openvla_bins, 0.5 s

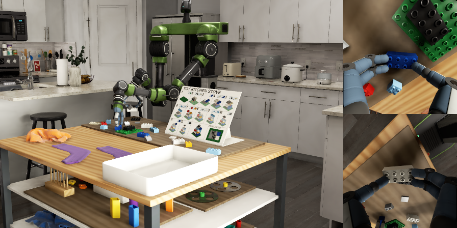R -268 -42 2813, 0 98 18, 97 -4 25, 44, tips 0 -31 130, 12 30 131, -12 30 131. L -318 72 2481, 0 98 18, -9 18 -98, 44, tips 0 31 130, 12 -29 131, -12 -29 131. Base. Camera 1410, 0 -98 -18

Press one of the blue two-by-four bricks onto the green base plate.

128 128 128 128 128 128 58 128 128 128 128 128 128 128 128 128 128 111 125 128 128 128 59 128 128 128 128 128 128 128 128 128 128 128 128
